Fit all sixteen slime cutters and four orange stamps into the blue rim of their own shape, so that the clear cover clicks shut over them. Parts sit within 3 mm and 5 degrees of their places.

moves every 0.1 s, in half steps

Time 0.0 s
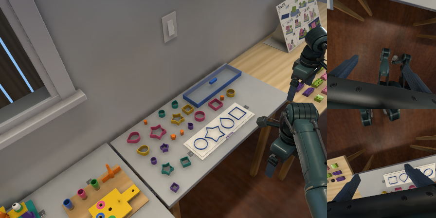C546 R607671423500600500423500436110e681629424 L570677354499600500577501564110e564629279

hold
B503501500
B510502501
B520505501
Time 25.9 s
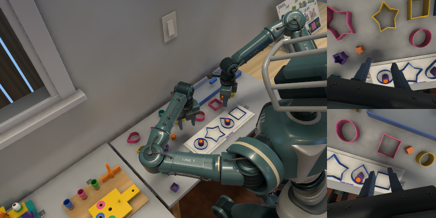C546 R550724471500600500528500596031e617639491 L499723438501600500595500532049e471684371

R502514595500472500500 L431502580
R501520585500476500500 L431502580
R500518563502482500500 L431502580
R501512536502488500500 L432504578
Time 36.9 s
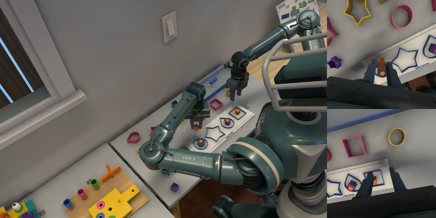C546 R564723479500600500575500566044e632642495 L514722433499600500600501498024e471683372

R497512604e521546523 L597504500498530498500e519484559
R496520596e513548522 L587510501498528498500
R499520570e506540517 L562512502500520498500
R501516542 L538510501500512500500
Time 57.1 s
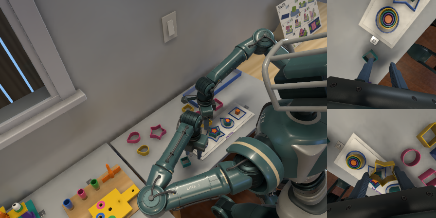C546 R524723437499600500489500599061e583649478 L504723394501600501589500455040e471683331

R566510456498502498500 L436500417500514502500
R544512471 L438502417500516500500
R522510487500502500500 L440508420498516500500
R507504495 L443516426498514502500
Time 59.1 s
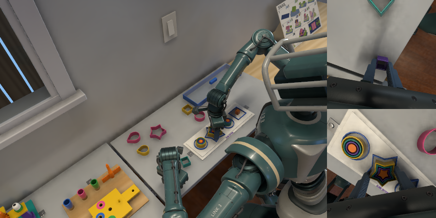C546 R532734432500600500490500599061e583650479 L484736368500600500581500441026e494677294

hold
hold
R500500500500500500510 L500490500
L500474500
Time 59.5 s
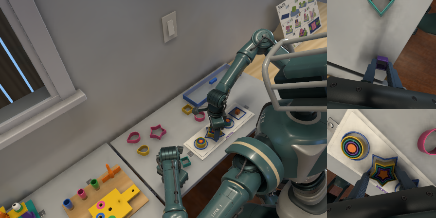C546 R532734431500600500490500599069e583649479 L484734368500600500581500441025e494678294

R500498500 L501452504
R500490500 L509436511500502500500
R498474500 L531448538500504500500
R502456502 L556470566500506500500
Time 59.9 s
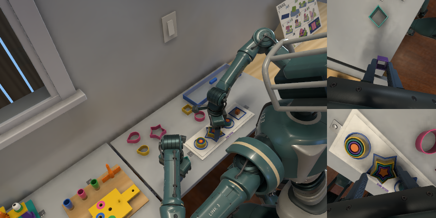C546 R532730431500600500490500599071e584648479 L489723374500600500580500440025e490678298

R512440514 L568488579
R525434527500502500500 L572496584500504498500
R544456548 L572500584500506498500e433510629
R562484568 L572502582500506500500e446504638
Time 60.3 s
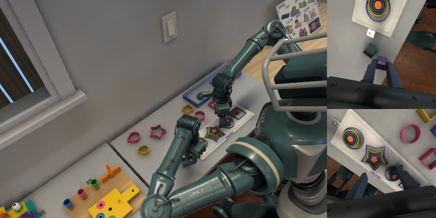C546 R540719440499600500491500600071e594643484 L505722392500600500577500436025e474682323

R569498577 L572500582500506500500
R571500578498502498500 L572500584500506498500
R571500576 L570500584500506498500
R571502576500502500500e599510531 L570500584
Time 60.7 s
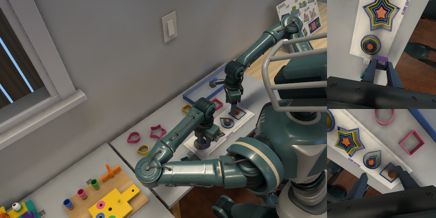C546 R555719457500600499492501600071e615645494 L520722411500600499574499433025e468682355

R571500578e602512523 L572500582502504500500
R571500578e603520517 L572500582502506500500
R571502576500502498500 L570500584502506500500
R571500578 L570500584502506498500
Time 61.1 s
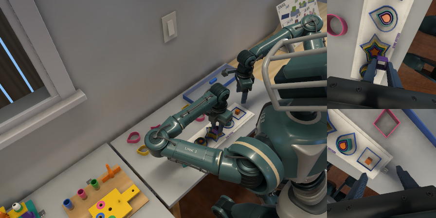C546 R571719474500600499493501600071e638650498 L536722429500600500572500431025e475681383

R569500577 L570500582500506498500
R569500575 L570500582500506500500
R569500577502502500500 L570500584502506500500
R569500577e579536480 L570502584502506500500
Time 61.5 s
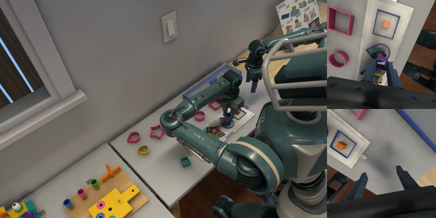C546 R584719489499600500494500600071e659659497 L549722445500600499569500428025e488681404

R565500573500502498500e565528478 L567504579502506500500
R560500566 L559508572
R544500548 L544512554502504498500
R526500530 L526512532e530498520
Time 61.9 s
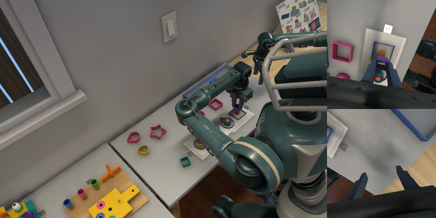C546 R597719504500600499495501600071e671665493 L563724461500600499567500425025e503680416

R510500513 L510506515
hold
hold
hold
L500504498
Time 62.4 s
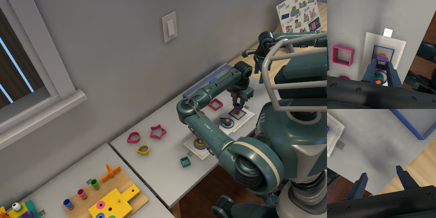C546 R598719505500600500495500600071e672666492 L563725463500600500566500425025e504680417

L502510498500502500500
L502516498
L500520498
L500526500
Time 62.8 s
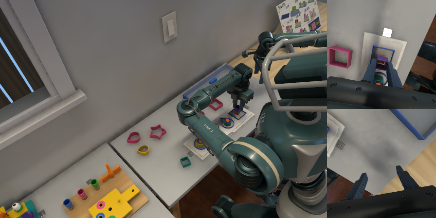C546 R598719505500600500495500600071e672666492 L564728462500600500566500425025e504681417

L500528500
L500524500
L500516500
L500508500
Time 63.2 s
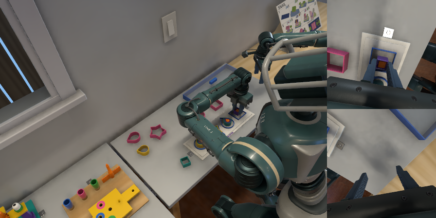C546 R598719505500600500495500600071e672666492 L564733462500600500566500425025e504684417

hold
hold
L500500500500500500510
hold
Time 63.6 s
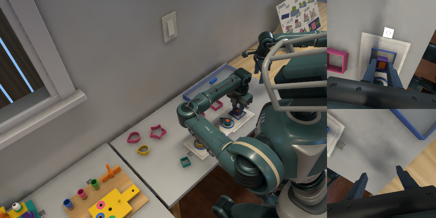C546 R598719505500600500495500600071e672666492 L564733462500600500566500425030e504684417

hold
hold
L500498500
L500496500
L500484500
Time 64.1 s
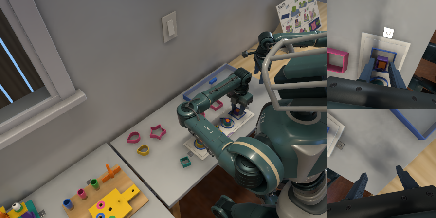C546 R598719505500600500495500600071e672666492 L564733462500600500566500425035e504684417

L498464498
L484456486500502500500
L458460462500506500500
L439474442500510500514
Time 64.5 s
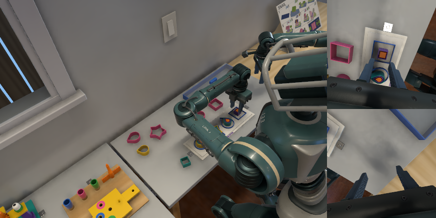C546 R598719505500600500495500600071e672666492 L559725458500600500564500423035e499681414

L428488432500510500500
L425498428498510500500e428500430
L423502426498512500500
L423502426498512500500
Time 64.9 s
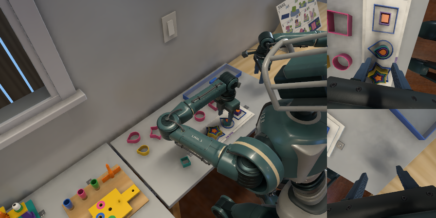C546 R598719505500600500495500600071e672666492 L545723445500600500559500419049e484681398

L423500426498512500500
L423500426500512502500
L423502428500510502500
L423500428498510500500
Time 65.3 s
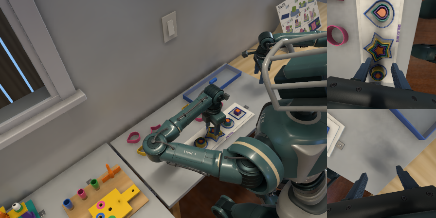C546 R598719505500600500495500600071e672666492 L526723426500600501550501414049e472683376

L423500426498512500500
L425500428500512500500
L425502428500512500500
L426508430498510502500
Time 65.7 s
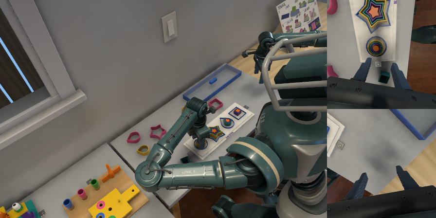C546 R598719505500600500495500600071e672666492 L510723410501600501542500409049e468684349

L430516435498510502500
L444518448500508500500
L462516465500506500500
L480510481
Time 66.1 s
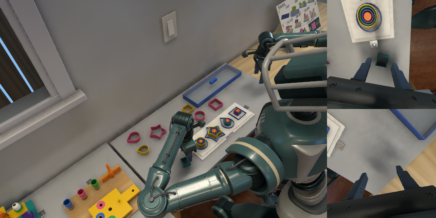C546 R598719505500600500495500600071e672666492 L498727398501600500537500407049e472684329

L493504493
hold
hold
hold
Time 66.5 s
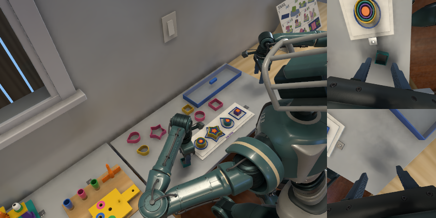C546 R598719505500600500495500600071e672666492 L497727397500600500537500407049e472684327

L500512500
L498524498
L500532498
L500534500
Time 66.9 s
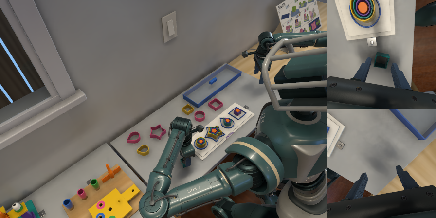C546 R598719505500600500495500600071e672666492 L497733397500600500537500407049e473685327

L500528500
L500516500
L500508500
L500502500
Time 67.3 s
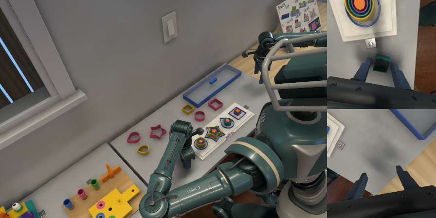C546 R598719505500600500495500600071e672666492 L497736397500600500537500407049e473687326

hold
L500498500500500500482
hold
hold
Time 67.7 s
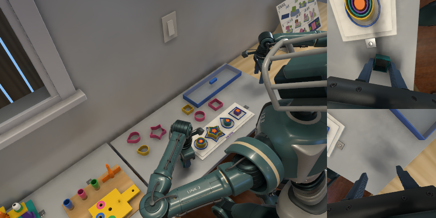C546 R598719505500600500495500600071e672666492 L496736397500600500537500407035e473687326

hold
hold
hold
L500490500500500500496e498490498
L500476500
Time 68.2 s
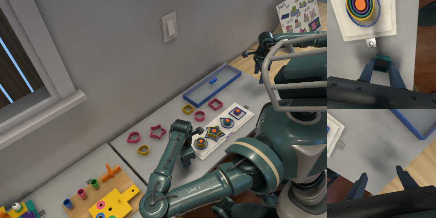C546 R598719505500600500495500600071e672666492 L496734397500600500537500407034e473686326

L502456502500498500500
L507442507500496500500
L530448530500494500500
L557464556500490500500
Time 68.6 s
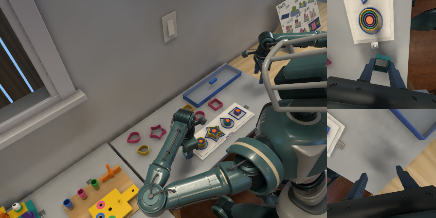C546 R598719505500600500495500600071e672666492 L501724402500600500540500408034e471683332

L570484567498490500500
L576496570500490500500
L575500572500488500500e502496625
L575500572500488500500e511488620
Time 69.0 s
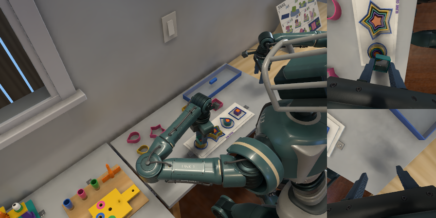C546 R598719505500600500495500600071e672666492 L517722418499600499548500412034e469683360

L577500572500490498500e523492616
L577500572502490498500
L576502570502490500500
L576502570500490500500
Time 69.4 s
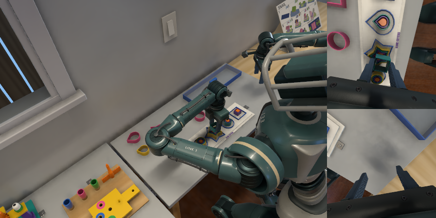C546 R598719505500600500495500600071e672666492 L534722433500600499554500416034e476681385

L575500572500490500500
L575500572502488500500
L575500572502488498500
L573500572502490498500
